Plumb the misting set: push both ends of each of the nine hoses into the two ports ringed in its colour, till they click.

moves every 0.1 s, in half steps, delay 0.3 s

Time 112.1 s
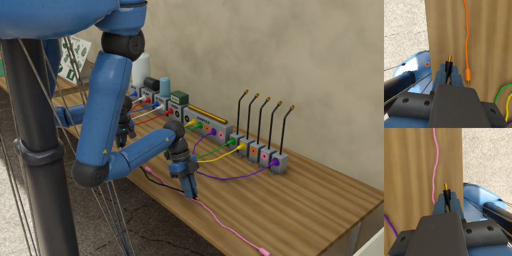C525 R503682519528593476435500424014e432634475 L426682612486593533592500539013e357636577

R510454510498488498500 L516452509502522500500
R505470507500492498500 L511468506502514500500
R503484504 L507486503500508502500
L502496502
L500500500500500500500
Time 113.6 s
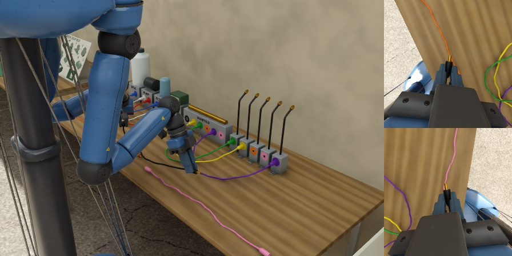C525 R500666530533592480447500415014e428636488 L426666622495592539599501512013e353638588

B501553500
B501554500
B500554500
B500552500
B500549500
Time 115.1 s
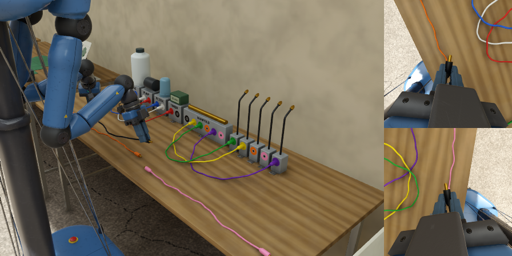C525 R456666582533592479447500415014e387636536 L382666674495592538599500512013e312638636

hold
hold
hold
hold
hold
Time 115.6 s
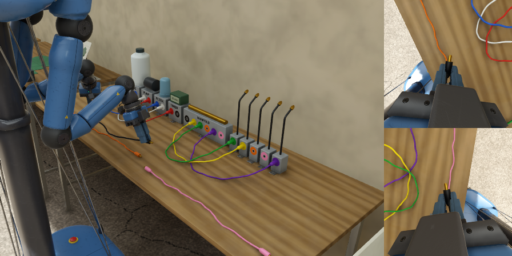C525 R457666581533592479447500415014e387636536 L383666673495592539599501512013e312638636

hold
R502496520500494500500 L518496501500504500500
R506492546500484498500 L539494503502508500500
R511490573500474498500 L564490505502514500500
R515488595500468498500 L584486505502520500500
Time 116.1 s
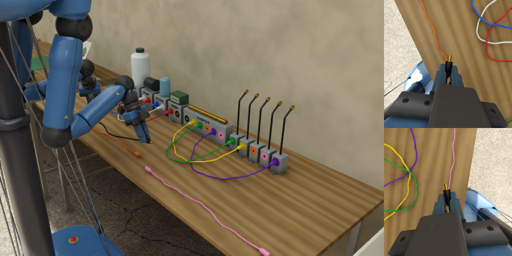C525 R457665583533592480449500414014e388637537 L384665673495592539599500511013e313638637

R517486605500466498500 L593484507502520500500
R515484607500464498500 L595484507504520499500
R513484605500464498500 L592484505504522499500
R515484605502464498500 L591484506502522498500
R519488602504464497500 L591488510499522494500
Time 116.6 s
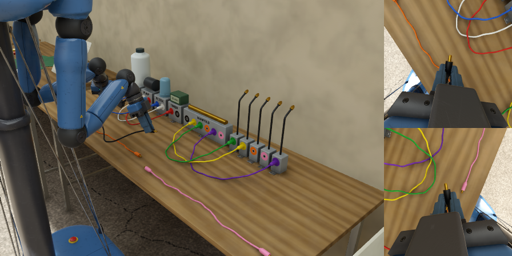C525 R460662605540591488473500404014e402641550 L404662675501591541600501496013e333641641

R523494602508464499500 L590494514499524492500
R526500597511464502500 L587500519498526490500
R531506592513466506500 L586506523494528487500
R536512585518468507500 L580512528491530485500
R541516580520470509500 L575516533489530484500
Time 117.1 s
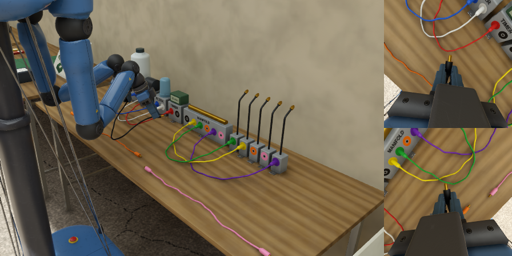C525 R465660634542590505507503400014e411641567 L429660678513591540597497475013e351640644

R541518578520470511500 L573518533487528482500
R540520576518470511500 L573520533485528482500
R540522574518472511500 L571522534485530484500
R540526574519472513500 L571526532483530485500
R538540572519472515500 L569540530483530485500
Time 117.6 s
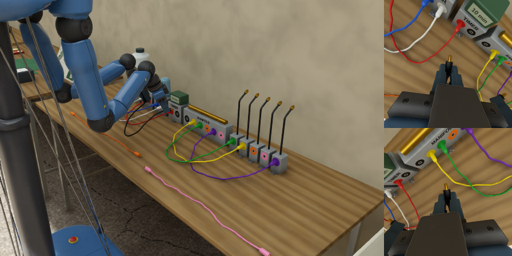C525 R476664659528590533538521410014e419639577 L453664687537590522583479449013e361638649

R535556567517472515500 L562556527483528485500
R527574556515476514500 L553572521483524487500
R520582543512482512500 L540582517486518490500
R513570526509490506500 L525570512493512493500
R508550513505496503500 L514550508497506496500
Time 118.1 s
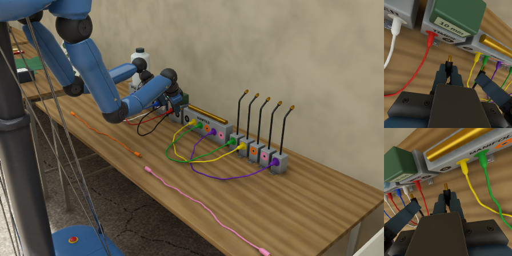C525 R485675677507587549554538425014e432633588 L470675695550586499565461434013e371633660

R504526501 L504526501
R502508498500500500500
L498500498
hold
hold
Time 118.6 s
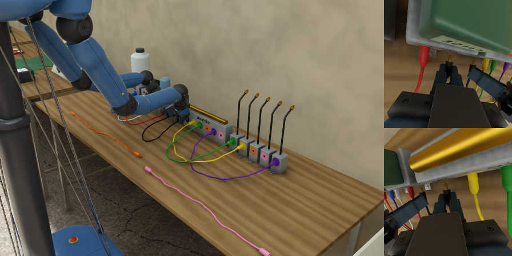C525 R488689683499584554558545432014e436631592 L476689698553584490558455431013e376630663

R507500505 L505502507500498500500
R514500510502500498500 L513502514
R519498515 L518500519
R521500516 L520498519
R524496520502502498500 L524498520502498498500
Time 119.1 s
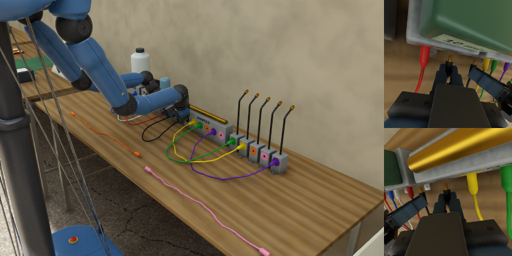C525 R489689684499584554558545432014e437630593 L476689699553584491558456432013e377629665

R533496526505504495500 L533496526503496495500
R538494530505504495500 L538496532505496493500
R543494535507506493500 L543494537
R543494535 L541494533504496491500
R541494533
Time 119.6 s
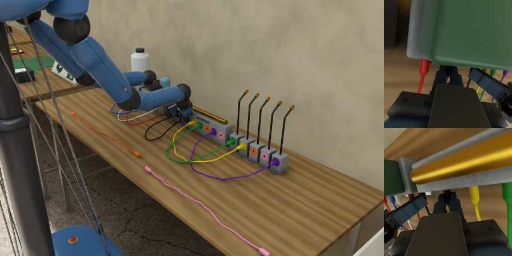C525 R491690686499584554558544432014e441625597 L479690701552585490559456432013e383624668

hold
hold
R526496522505502495500 L529496523507496493500
R517498513 L517498515505496493500
R507500505504502497500 L507498505503496495500
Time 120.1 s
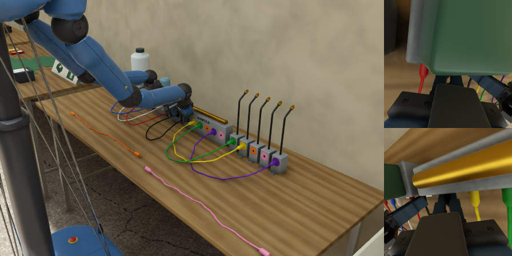C525 R493689687500584554558544431014e442625598 L480690702552585490558456432013e384624669

R500500498502500500500 L498500498501498496500
R499500496 L497500496
R500500498
L498500498500500500500
hold
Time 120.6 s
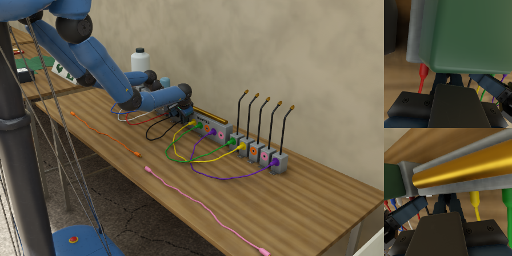C525 R493689687499584555558545432014e440627596 L480690702554584491558455432013e380627667

R498500498500500500514 L498500498500500500514
R497500496
hold
hold
hold
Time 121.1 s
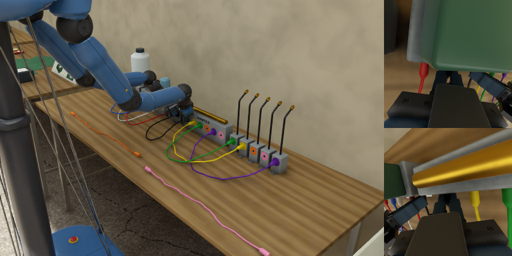C525 R493689687500584555558545432014e440627596 L480690702554584491558455432013e380627666

hold
hold
hold
hold
hold
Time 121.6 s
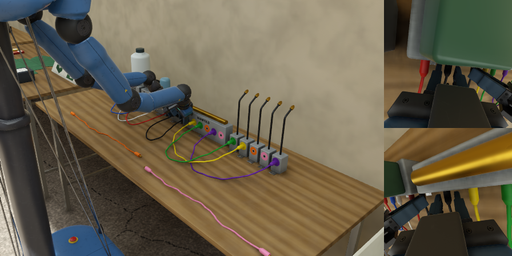C525 R492689686500584555558545432028e440628595 L479690701554584491558455432027e380627666

R500482490 L488482500
R498464476500502498500 L474464503500498502500
R489456459498506498500 L448454507502494502500
R478456447495512497500 L425454510505486503500
R468468445493518493500 L406468509507478507500
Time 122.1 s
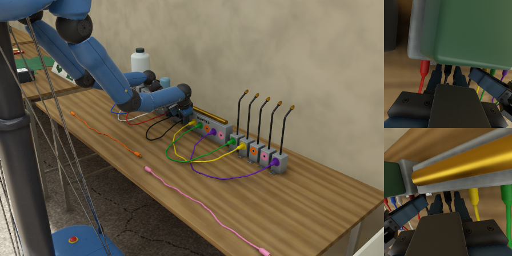C525 R492686684501584555558544432028e438629593 L477686702554584491559456432027e377629665

R460482446491522494500 L396484511508472509500
R458492447491524494500 L394492511508470509500
R458494447490524492500 L395494513508470509500
R458494447491524494500 L395494513508470509500
R458492447489524494500 L392494512508470511500
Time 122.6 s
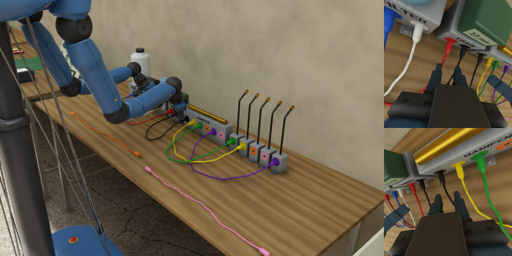C525 R485678670512587549548538421028e425637580 L454679704550587506572462442027e357638655

R458492447489524494500 L390494510508468513500
R458492447489524494500 L390492510508468511500
R457494445489526496500 L392492510506470511500
R455494445489526496500 L390494512504468513500
R455492445487524496500 L390494512504468513500
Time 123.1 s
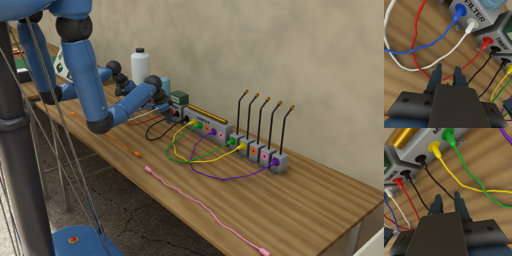C525 R473676655528589535530527409028e413641568 L425676707537590525589473463027e340641643

R457492445487524498500 L392494510504468513500
R457492445487526498500 L392492508504468513500
R455492445487526498500 L390492508504468513500
R453492445487524498500 L388492508504468513500
R455492445487524498500 L388492508502468512500
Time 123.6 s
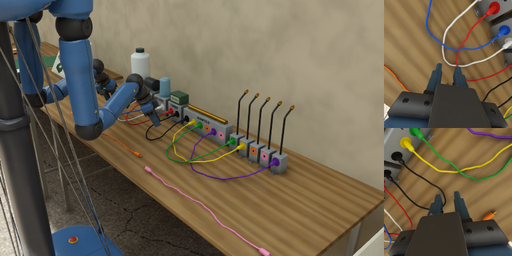C525 R460674638539591515505514401028e407641558 L392674709516591538599486493027e329641632

R456494447487526498500 L390494510500468512500
R458500449488530500500 L394498511500468512500
R465506455490532502500 L406508517498466511500
R475516464495534505500 L421516525498466509500
R485526476497534507500 L438526530497468505500
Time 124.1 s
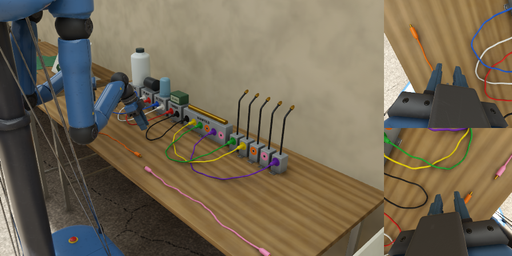C525 R449672625542591497483505401028e406641551 L364672711496591540598495520027e326639621

R493532485499534506500 L453534533496470501500
R496534489501536504500 L462536535496472499500
R496534491503536504500 L466534535496474499500
R499534492503534506500 L468534534496474499500
R499532492503532506500 L471532532496474499500
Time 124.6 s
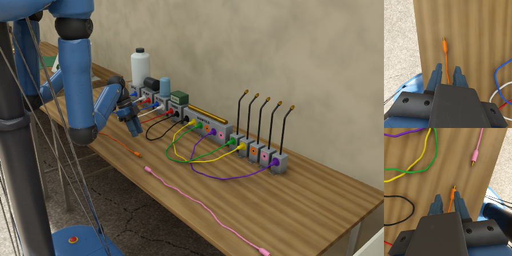C525 R444678617534592481452500412028e406641552 L346678718482592534588500548027e332640625

R499526494503526504500 L476524525498478498500
R499518496502518502500 L483516517498486498500
L492508510
L498502502500498500500
hold
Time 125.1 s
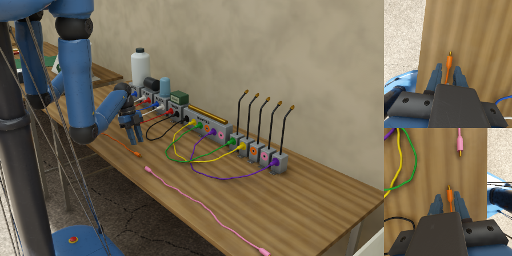C525 R443687615524594475429500430028e406641554 L338687727477594526574500567027e336641634

hold
R500500500
R498502500 L500502500
R496516503500502500500 L502516502
R495530507 L505530503
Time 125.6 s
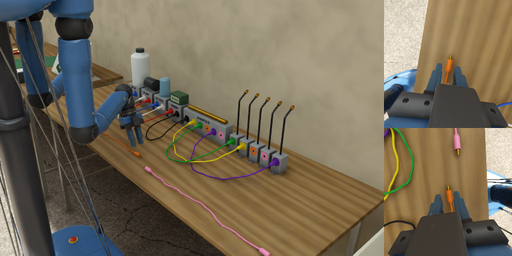C525 R443687615524594475428500431028e406641553 L338687727476594525573501568027e336641635

R495540507502502500500 L507540505502502500500
R495546507502502500500 L505546503
R496540503 L502540502
R498528500 L500528500
R498514500 L500514500
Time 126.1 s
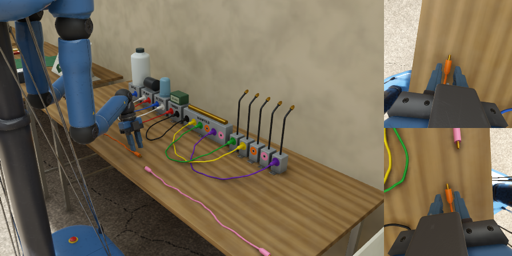C525 R442697616523594475426500432028e406641554 L339697728477594525574500567027e336641635

R500504500 L500504500
hold
R500500498500500500472 L500500500500500498472
hold
hold
hold
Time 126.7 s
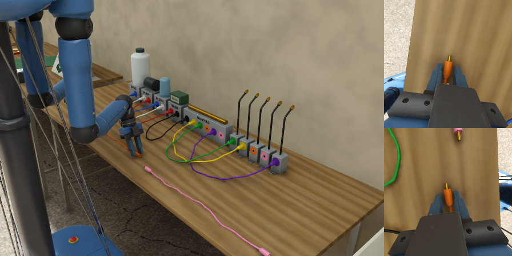C525 R442700616523594475426500432028e406641554 L339700728477594526574500567027e336641635

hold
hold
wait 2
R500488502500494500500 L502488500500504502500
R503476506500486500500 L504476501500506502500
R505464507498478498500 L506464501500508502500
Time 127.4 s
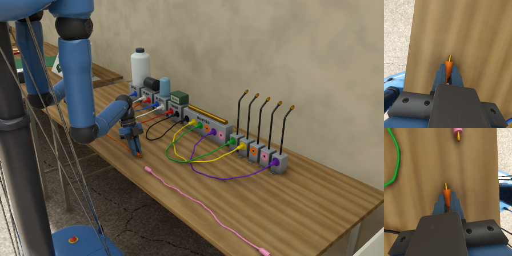C525 R442700616523594475426500432014e406641554 L339700728477594526574499567013e336641635

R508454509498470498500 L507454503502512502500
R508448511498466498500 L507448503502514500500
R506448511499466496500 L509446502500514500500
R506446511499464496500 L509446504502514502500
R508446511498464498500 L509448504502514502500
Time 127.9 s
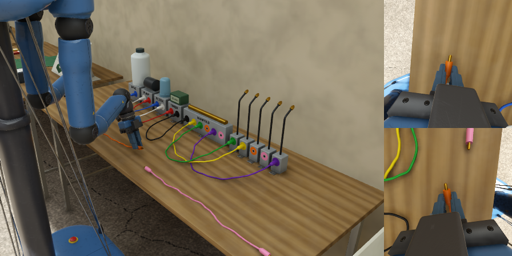C525 R443690618529594480444500417014e406641553 L341690729479593529580500560013e336641634

R508448511497466496500 L509448502502514502500
R506448511499466496500 L509448504502514502500
R506448511500466498500 L509448504502514502500
R506450509500468498500 L509450502502514502500
R505462507499474496500 L507460503500510500500
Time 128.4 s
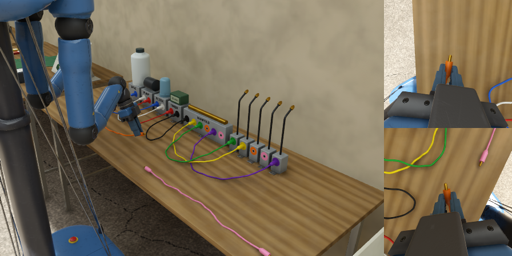C525 R445675621537592491475501403014e406641551 L343675730482593533588500548013e336641635

R503474506500482498500 L505474503500506500500
R503486504 L502488502500504500500
R500496502500498500500 L500496500
R500500500
hold
